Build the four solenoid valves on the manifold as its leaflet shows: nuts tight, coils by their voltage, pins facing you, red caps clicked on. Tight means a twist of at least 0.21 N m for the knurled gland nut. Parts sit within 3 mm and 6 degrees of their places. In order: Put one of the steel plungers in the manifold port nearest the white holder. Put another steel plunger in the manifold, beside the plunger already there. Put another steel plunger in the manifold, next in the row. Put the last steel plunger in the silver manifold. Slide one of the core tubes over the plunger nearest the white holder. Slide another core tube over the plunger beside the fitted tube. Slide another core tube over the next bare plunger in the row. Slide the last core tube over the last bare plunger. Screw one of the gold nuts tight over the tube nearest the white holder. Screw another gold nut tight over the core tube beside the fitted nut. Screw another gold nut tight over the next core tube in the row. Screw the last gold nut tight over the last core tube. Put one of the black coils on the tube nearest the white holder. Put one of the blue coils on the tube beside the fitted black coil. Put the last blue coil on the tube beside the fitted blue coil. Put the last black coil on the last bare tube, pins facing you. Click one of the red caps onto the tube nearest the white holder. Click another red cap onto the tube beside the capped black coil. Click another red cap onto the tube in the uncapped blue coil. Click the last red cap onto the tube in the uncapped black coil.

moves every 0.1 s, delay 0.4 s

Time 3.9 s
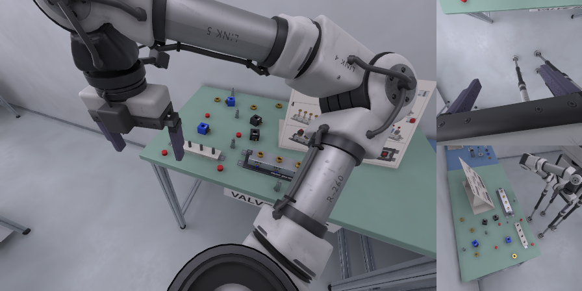C546 R468565306501600500598499481110e554535309

hold
R500498500
R500491500e500491500
R500483500e500482500
R500476500e500477500
R500473500e499476500
R500474500e499476500
R500476500e499477500
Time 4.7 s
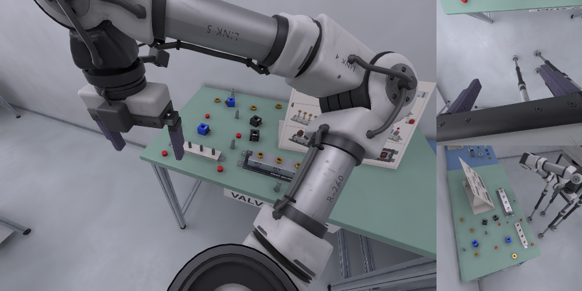C546 R468565306501600500598499481110e553536309

R500478500e500478500
R500480500e500478500
R500484500e501480500
R500491500e501487501
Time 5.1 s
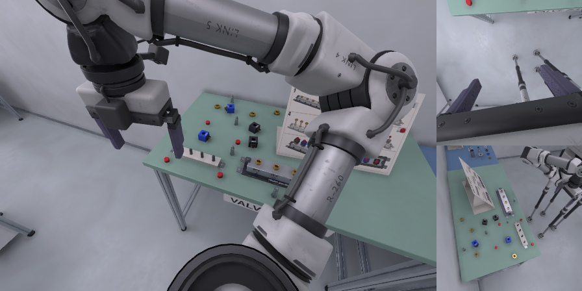C546 R468564306501600500598499481110e553536309

hold
hold
hold
hold
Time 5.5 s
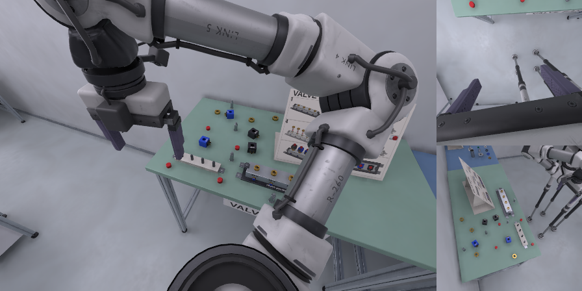C546 R468565306501600500598499481110e553535309

hold
B503504494
B509512481
B517521465
B522527454
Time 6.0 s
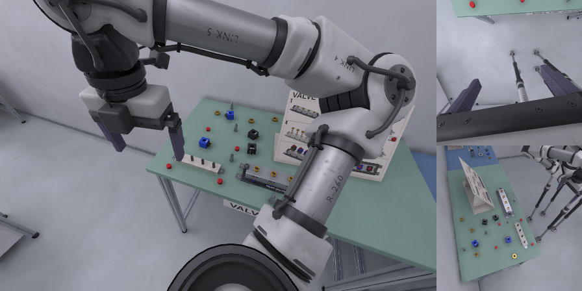C546 R468565306501600500598499481110e554535309

B524529451
B521526457
B515519469
B507509485
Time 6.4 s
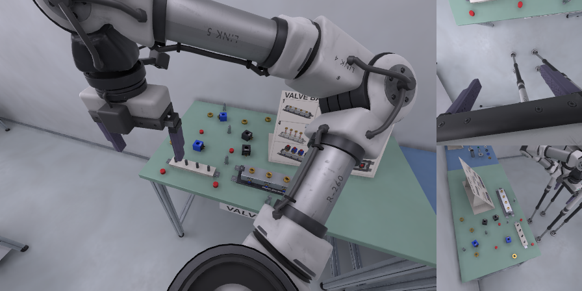C546 R468565306501600500598499481110e553535309

hold
hold
hold
hold
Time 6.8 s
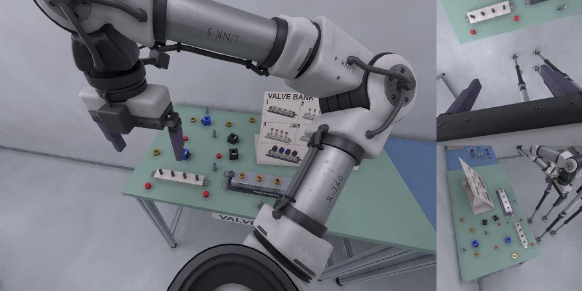C546 R468566306501600500598499481110e554535308

hold
hold
R495516511500500500460
R489533522500500501460
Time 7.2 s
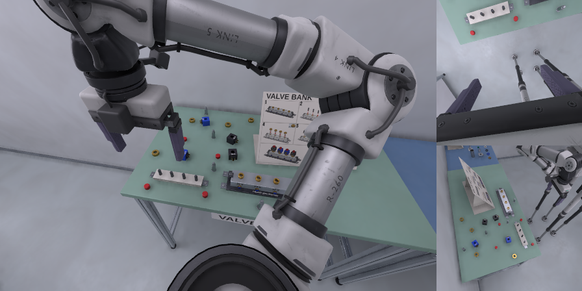C546 R468565306501600500598499481110e554535309

R485545531500500501460
R483550534
R482553535501500500460
R482553535501500500460
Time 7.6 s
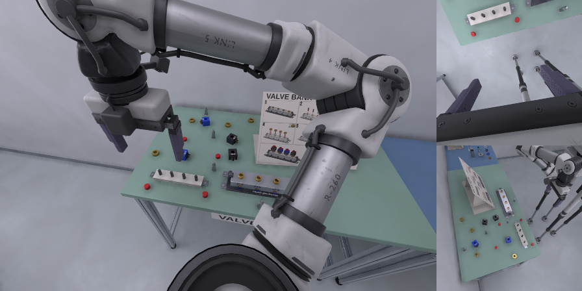C546 R466570309501600500598499481110e553536310

R482553536501499500460
R483553536500499501467
R483554536e484523516
R483554536501500500500e482524516
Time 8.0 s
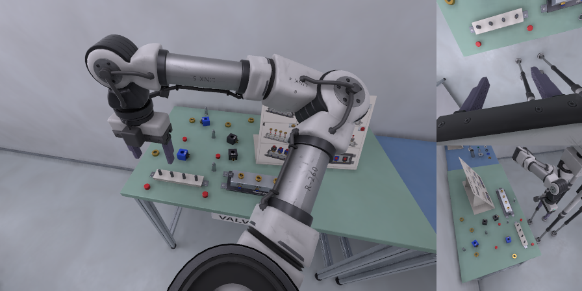C546 R459591323500600500598500481070e549545318

R482553536e480526516
R483552534
R486544529
R489533522
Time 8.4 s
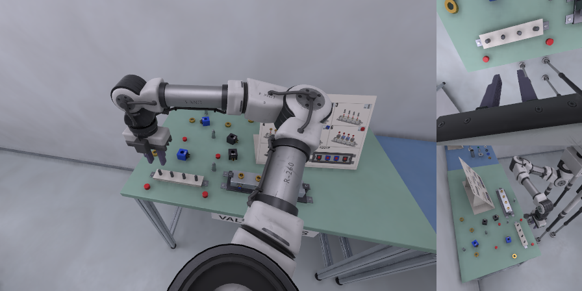C546 R452613338500600499598500482030e543555326

R494518513
R498506505
hold
hold
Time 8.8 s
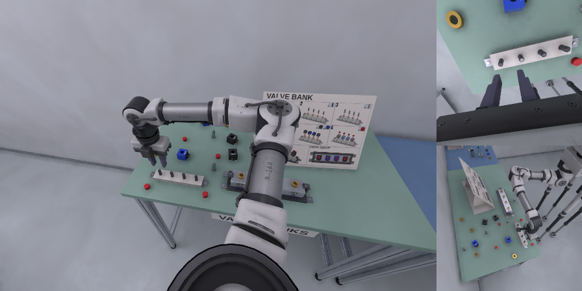C546 R446633351500600500598500482030e534566332

R495514500
R490527499
R492532499
R497528500
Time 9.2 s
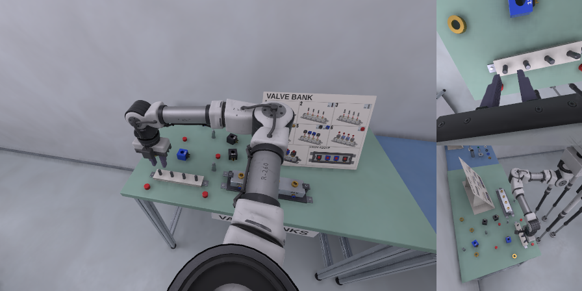C546 R445636354500600500598500482030e532569333

R500516500
R500505500
hold
R500500500500500500477
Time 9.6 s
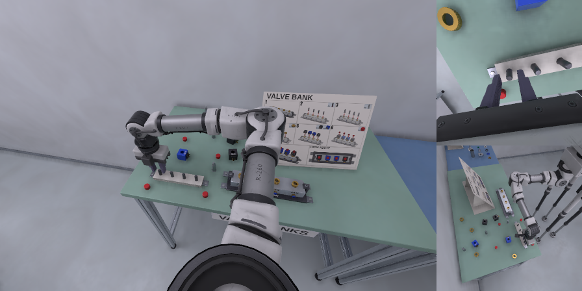C546 R442647353500600500598500482030e530573334

hold
hold
hold
hold
hold
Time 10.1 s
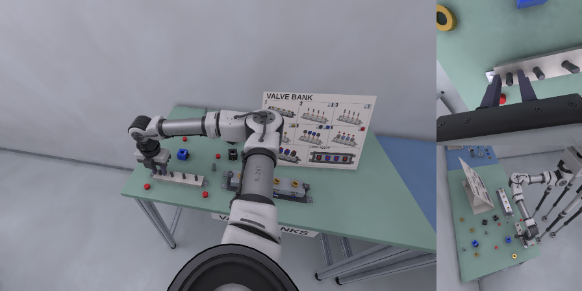C546 R442649353500600500598500482030e529575334

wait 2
R501486500500500500504
R505471500
R521465499
R538469498
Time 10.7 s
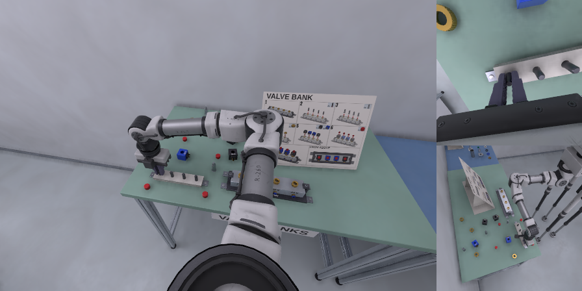C546 R442649353500600500598500482011e529575334

R551477497
R557484496
R560490496
R560493495
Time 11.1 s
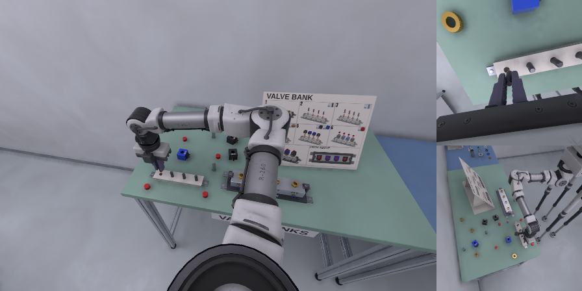C546 R446640353500600501598500482011e533570333

R560497494
R560499494
R560501495
R560502495
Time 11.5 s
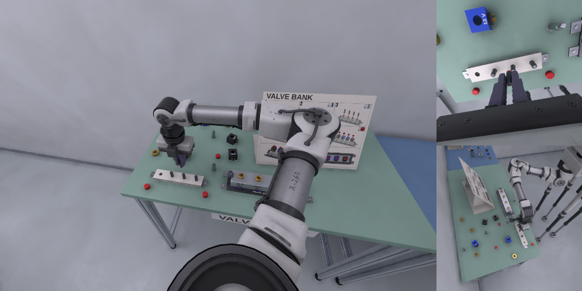C546 R469632352500600501598501482011e554565322

R560505495
R558506495
R548507495
R536506497
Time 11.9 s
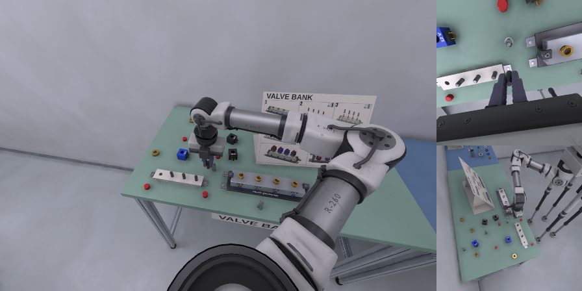C546 R494631349500600500598500482011e573565304

R519504499
hold
R500500500
hold
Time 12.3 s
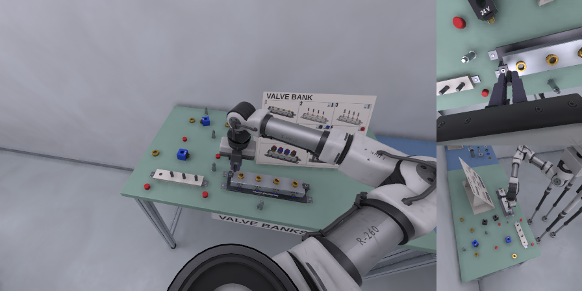C546 R518634347499600500598501482011e584567286

R500500499
R499502498e501504499
R498503497e501507500
R498504498e500504501
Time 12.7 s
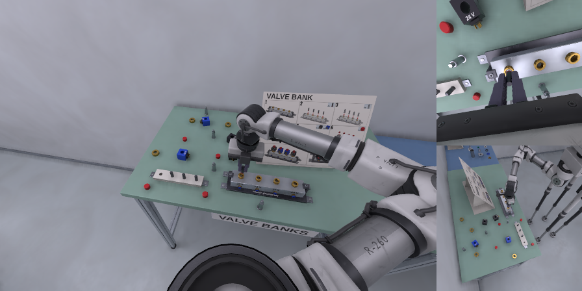C546 R523635347500600500598500482011e586567283

R499504499
R500506500
R500507500
R500508500
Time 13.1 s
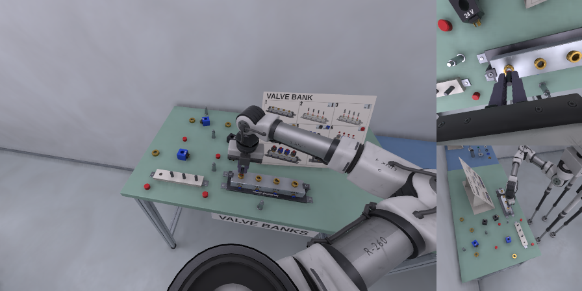C546 R522636346500600500598500482011e586569283

R499507500
R500505500
hold
R500500500
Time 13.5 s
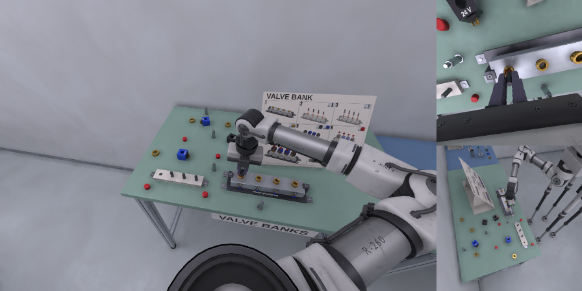C546 R522638346500600500598500482011e586570283

hold
R500500500500500500515
hold
hold
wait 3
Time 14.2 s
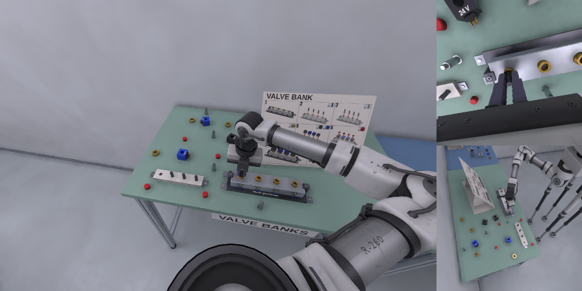C546 R522640346500600500598500482011e586571283

hold
hold
R499485500500500500504
R496472500
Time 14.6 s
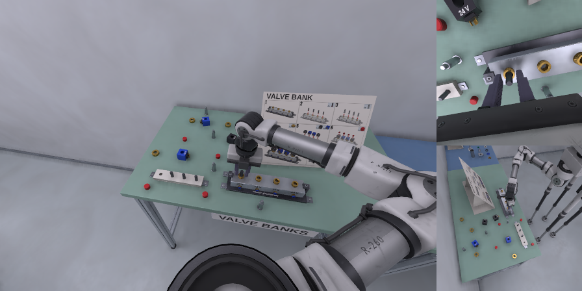C546 R522640346500600500598500482026e586571283

R479471501
R460480503
R447490505
R441498505
R440503504
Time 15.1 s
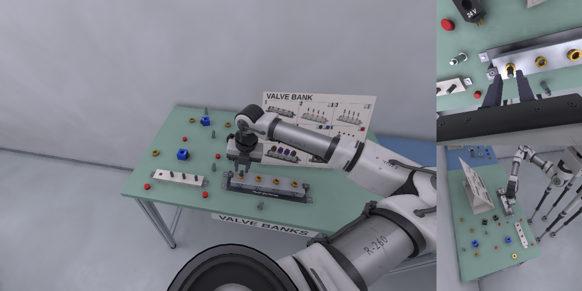C546 R521633346500600500598500482027e586568283

R440505504
R440507504
R440508504
R441509504
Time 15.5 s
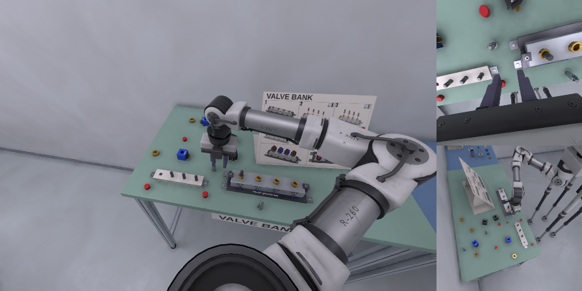C546 R498629348500600500598500482030e577564299

R444509504
R453508503
R464506502
R481503501
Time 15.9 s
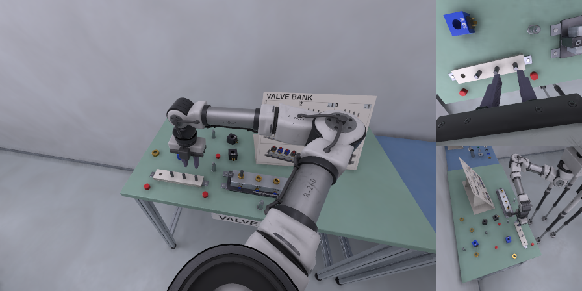C546 R473632349500600500598500482030e560565317

R494501500
hold
hold
R501515501
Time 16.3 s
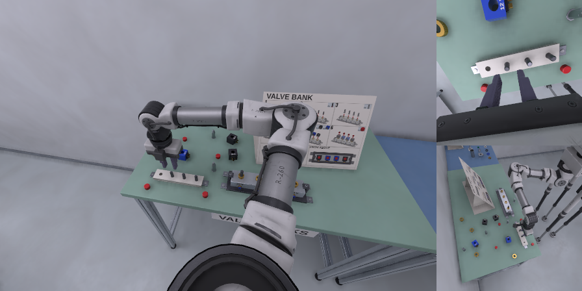C546 R454635350500600500598500482030e542566328

R502530502
R502535502
R501529501
R500517500
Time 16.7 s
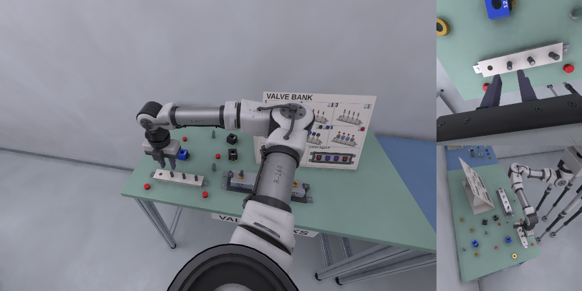C546 R454636351500600500598500482030e541567329

hold
hold
R500500500500500500477
hold
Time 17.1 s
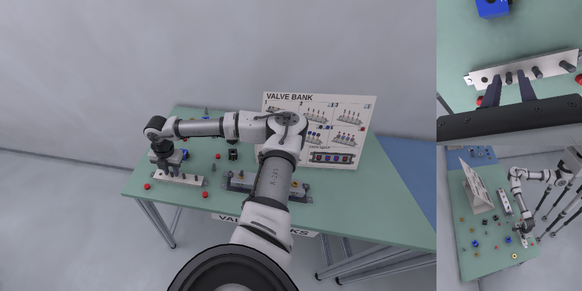C546 R455649351500600500598500482030e541573330

hold
hold
hold
hold
hold
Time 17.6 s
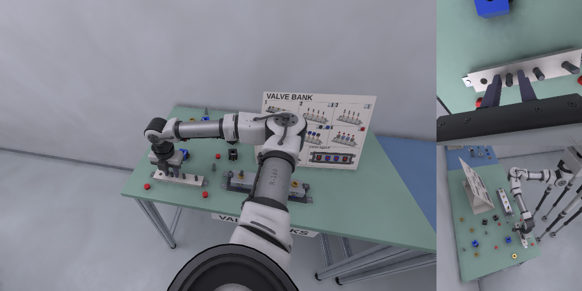C546 R454650351500600500598500482027e541574330

hold
R502484500500500500504
R506468499500502500500
R523463494500507500500
R541467490500511500500e539484476
R554475488500514500500
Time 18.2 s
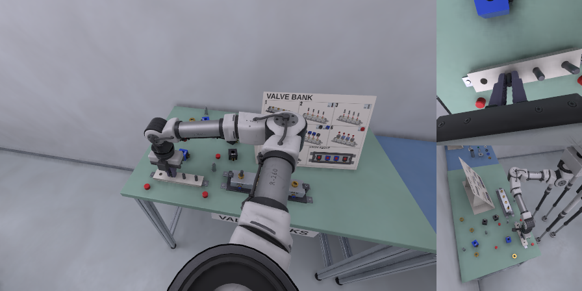C546 R454650351500600500598500482011e541574330

R560482487499516500500
R562487486499516500500
R563490486500515500500
R563493486500514500500
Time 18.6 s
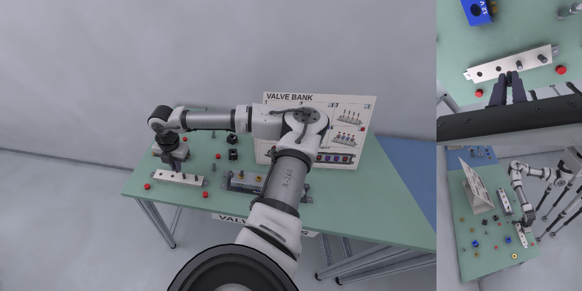C546 R464636349500600501596500474011e550566324

R563494487499513500500
R563497489499513499500
R564500493500514499500
R563506500500514499500
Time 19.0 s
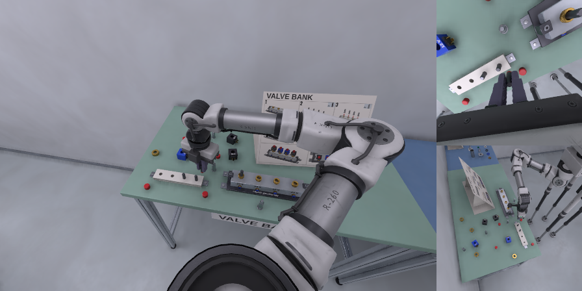C546 R489629343499600501588501452011e572562305

R560512507500514500500
R548516511499512500500
R535515511500509500500
R518509507500505499500
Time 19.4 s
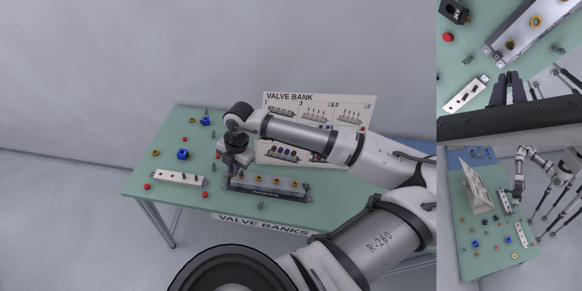C546 R516628339500600501577501436011e586562281

R506503503
hold
hold
R499505500
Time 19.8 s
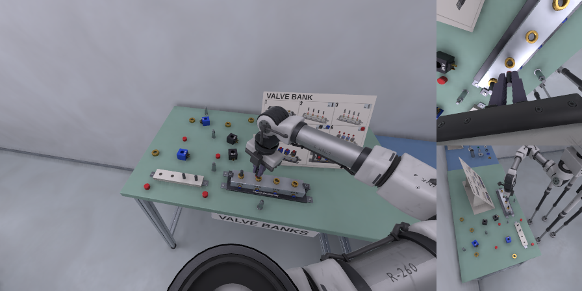C546 R537634342499600500565500424011e590565270

R499510500
R499512500
R499511499
R500507499
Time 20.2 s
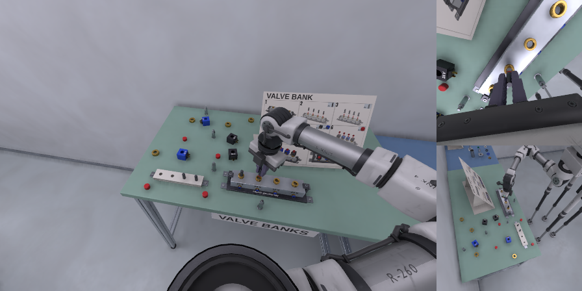C546 R538635343500600500563500423011e590566270

hold
hold
R499500500
R499500500500500500515
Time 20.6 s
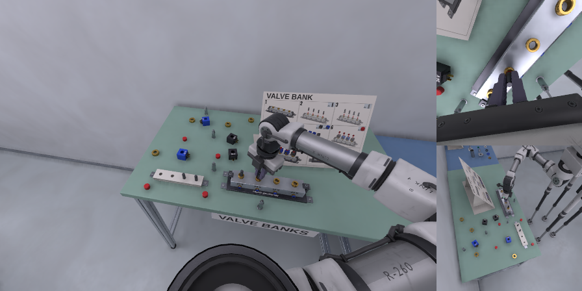C546 R538639343500600500563500423011e590568270

hold
hold
hold
R500500500
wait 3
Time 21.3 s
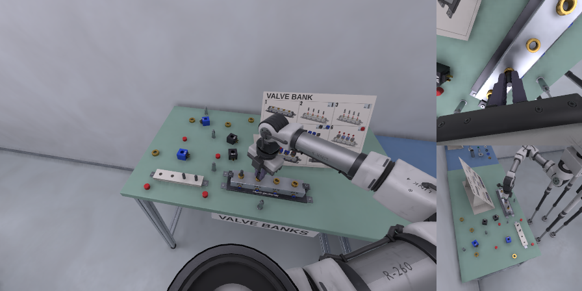C546 R538640343500600500563500423014e590568270

R500485500500500500504
R495471500500499500500
R477469501500496500500
R457477503500493500500
R444487505500491500500
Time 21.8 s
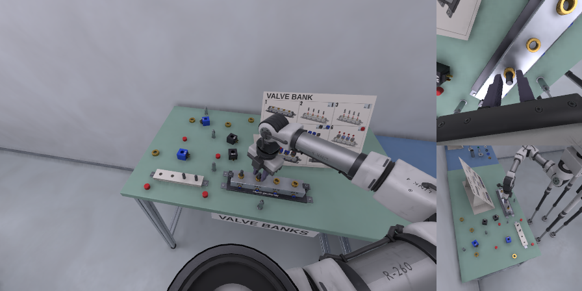C546 R538640343500600500563500423026e591568270

R439496505500490500500
R438502505500491500500
R438506506500491500500
R438509506500492501500
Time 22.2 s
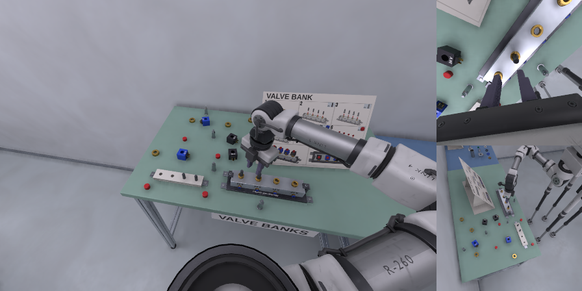C546 R529629344500600500567500426030e588562276

R438511506500492501500
R439512505500492500500
R441511505500492500500
R450510505500493501500
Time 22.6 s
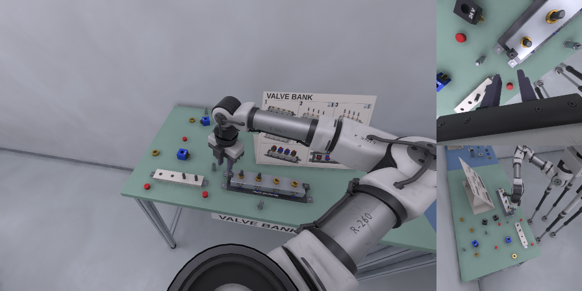C546 R503629346501600500577500436030e578561296

R463508504500495501500
R480504502
R493501500
hold
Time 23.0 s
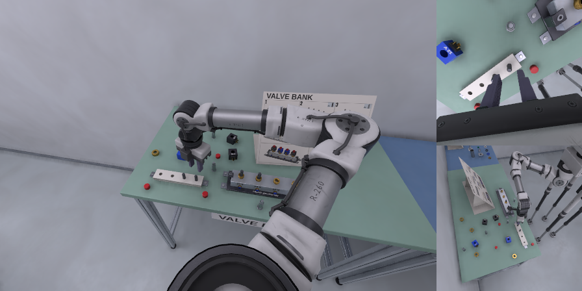C546 R477633348501600500584499446030e561563316

hold
R500515500
R500529500
R500534500
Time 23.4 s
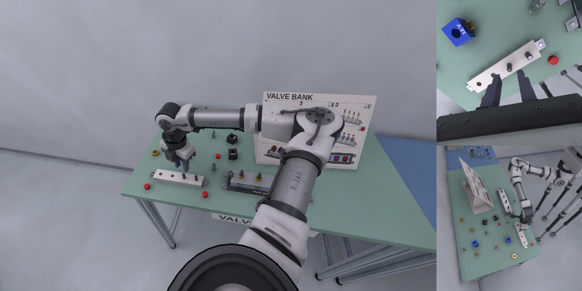C546 R467635349500600500586500449030e552565322

R500529500
R500518499
hold
hold
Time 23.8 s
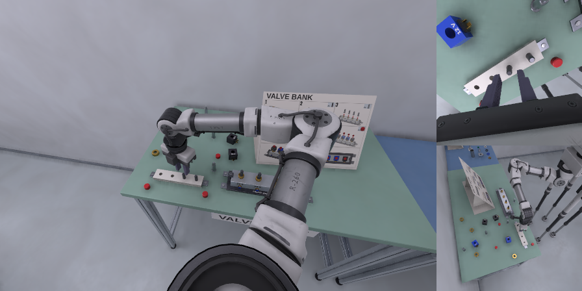C546 R467641349500600500586500449030e552568323

R500499500501500500477
hold
R500500500
Re501505500
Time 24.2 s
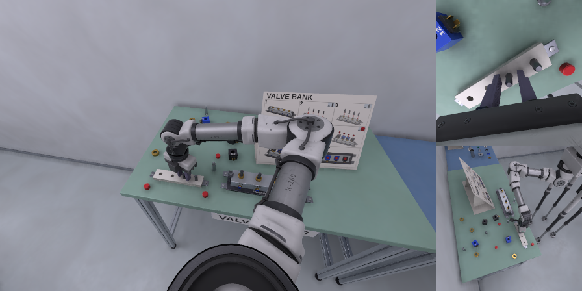C546 R467649349500600500586500449030e552572324

hold
hold
hold
hold
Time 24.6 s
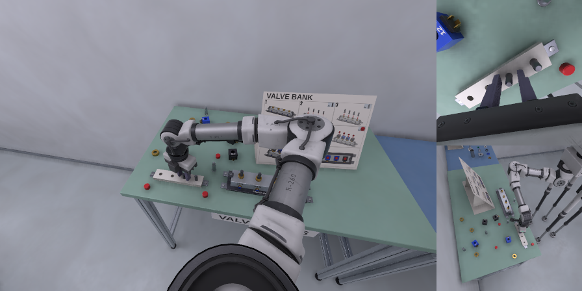C546 R467649349500600501586501449030e552571324

hold
hold
hold
hold
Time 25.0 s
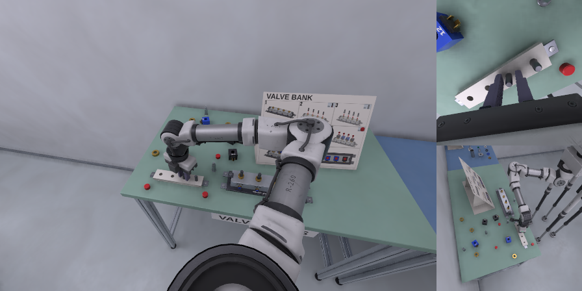C546 R467650349500600500586501449016e552573324

R502484500500500500504
R507468499
R525462494
R544466490
R557473487499500500500
R562480486
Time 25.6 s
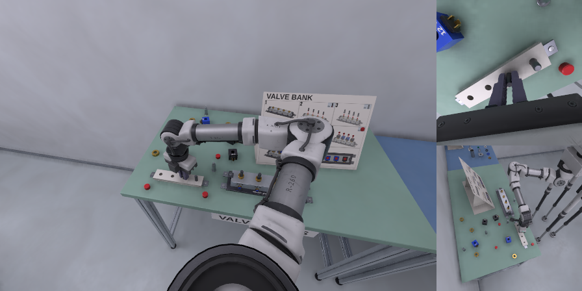C546 R467647349499600501586501449011e553572323

R564485486
R565488486
R566491487
R566493489
